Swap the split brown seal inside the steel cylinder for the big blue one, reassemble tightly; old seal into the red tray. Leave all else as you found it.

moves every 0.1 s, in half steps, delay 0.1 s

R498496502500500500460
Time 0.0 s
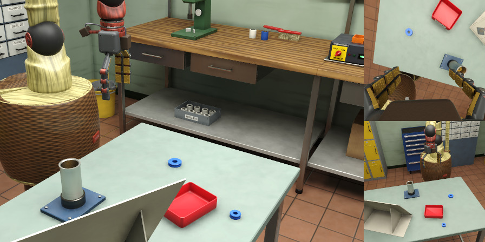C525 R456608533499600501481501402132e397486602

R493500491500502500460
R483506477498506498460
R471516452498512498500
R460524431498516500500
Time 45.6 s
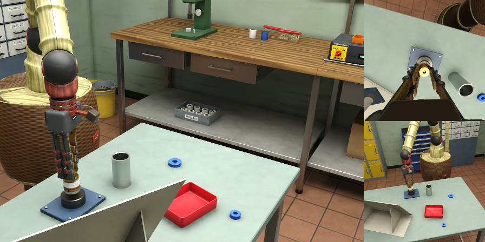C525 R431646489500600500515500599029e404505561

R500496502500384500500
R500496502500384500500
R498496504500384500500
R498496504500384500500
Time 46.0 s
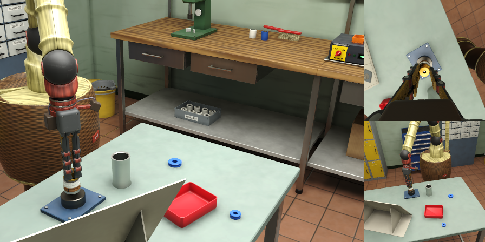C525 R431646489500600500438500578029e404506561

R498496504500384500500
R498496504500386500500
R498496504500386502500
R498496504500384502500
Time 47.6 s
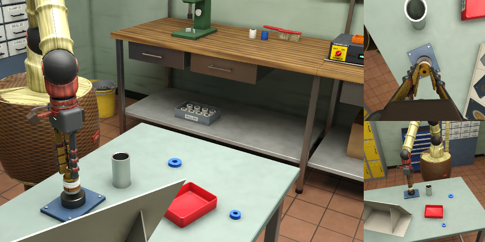C525 R432646489500600500579500438029e404506561

R496498502498384502508
R496498500500392502500
R498498502500430500500
R500496502500472500500
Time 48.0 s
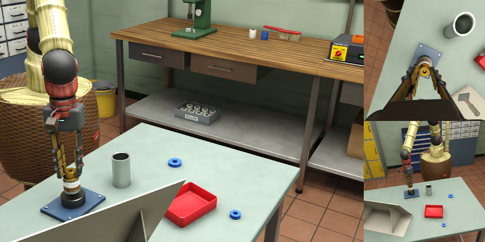C525 R431646489500600500600500503035e404506561

hold
hold
hold
hold
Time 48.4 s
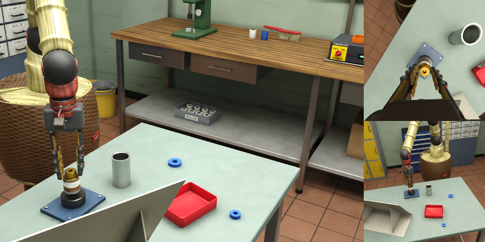C525 R431646489500600501599500516037e404506561

R498496502498516500500
R498496502498536500500
R498496504500568500500
R498496504500596498500
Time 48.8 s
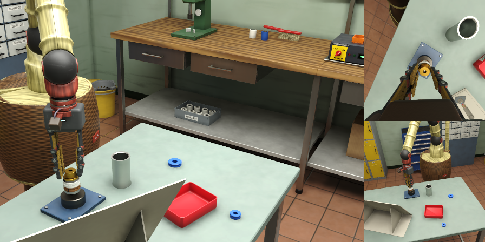C525 R431646489500600500600500499037e404506562

R498496502500610498500
R498496502500614498500
R500496502500614500500
R500496502500614500500
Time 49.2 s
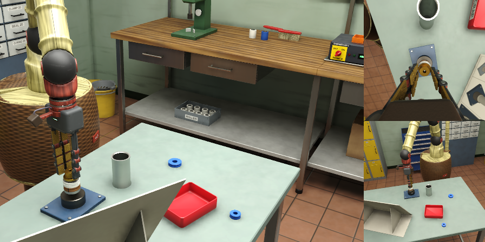C525 R431646489500600500570500429037e403506562

R500496502500614500500
R498496502500614498500
R498498502500614498500
R498498504500614498500
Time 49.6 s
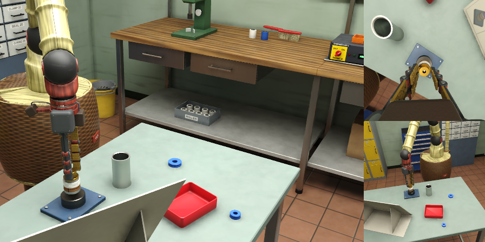C525 R432646489500600500497500400037e404506562

R498496504500614500500
R498496502500614500500
R498496502500614500500
R498496502500614498500
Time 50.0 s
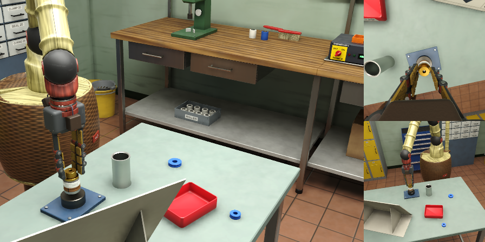C525 R431646489500600500426500433037e404506562

R498496502500614498500
R498496502500614498500
R498496504500614500500
R500496502500614500500
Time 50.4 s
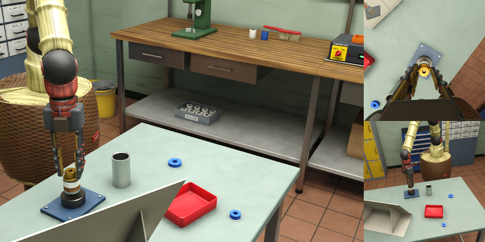C525 R431646489500600500400500508037e404506562

R500496502500614498500
R498496502500614498500
R498496504500614498500
R498496504500614500500
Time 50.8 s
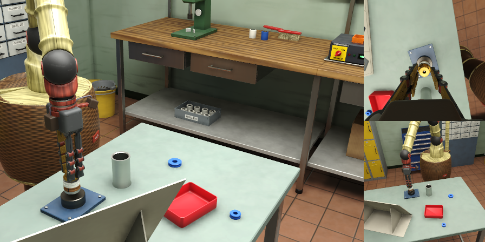C525 R431646489500600500437500578037e404506562

R500496502500614500500
R500496502500608500500
R498498502500570500500
Re505488484
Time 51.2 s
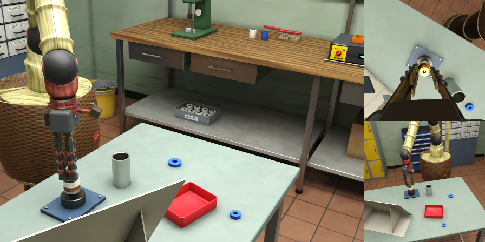C525 R431646489500600501512499599037e404506562

R498496502498504500500
R500496502498500500482
hold
hold
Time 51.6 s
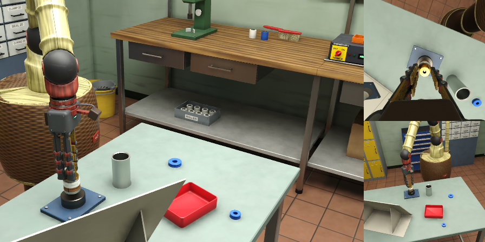C525 R432646489500600500514500599037e404505561

hold
hold
hold
R498496502
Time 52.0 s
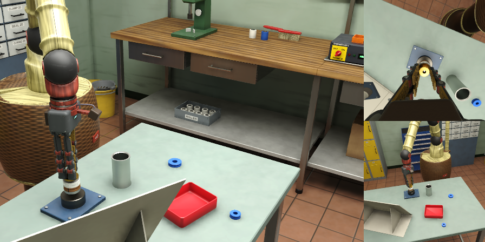C525 R432646489500600500514500599029e404505561

hold
R498496502500498498500
R498492502500484500500
R498488502500464500500
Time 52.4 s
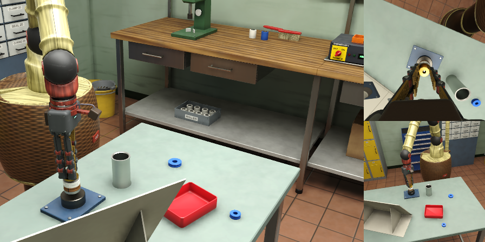C525 R432646489500600500512500599028e404505561

R498486502500432500500
R498486502500404500500
R498486502500390500500
R498486502500386500500
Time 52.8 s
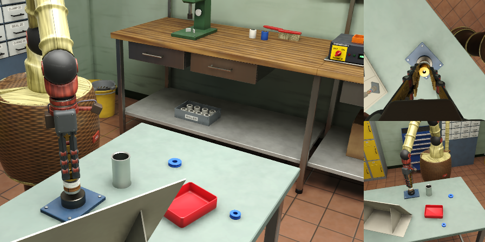C525 R432646489500600500460500592028e404505562

R498486502498386500500
R498486502498386500500
R498486502498386502500
R498486502500386502500
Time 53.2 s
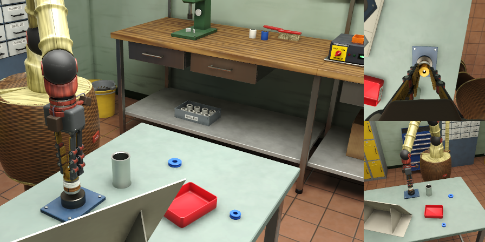C525 R432646489500600500406500535028e403505562

R498486502500386502500
R498488502500386500500
R498488502500386500500
R498488502500386500500
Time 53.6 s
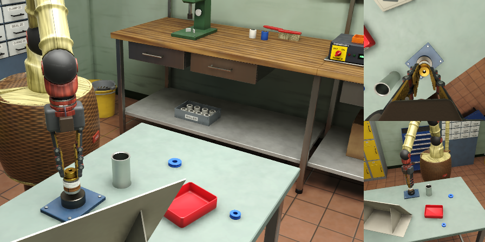C525 R432646489500600500415500447028e403505562

R498488504498386502500
R498488504498386502500
R498488504500384500500
R498488504500384500500
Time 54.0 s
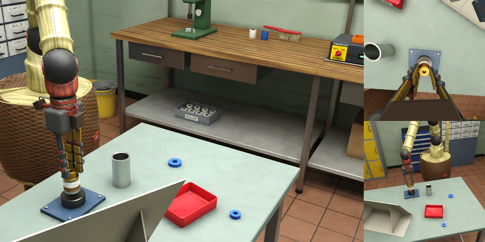C525 R432646489500600500470500405028e403505562

R498490504500386502500
R498490504498386502500
R498490504500386500500
R496490504500386500500
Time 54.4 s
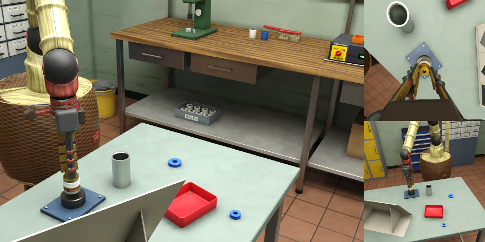C525 R432646489500600500549500413028e404505562

R496490504500386500500
R496490504498386502500
R498494504498386502500
R498498502500392502500
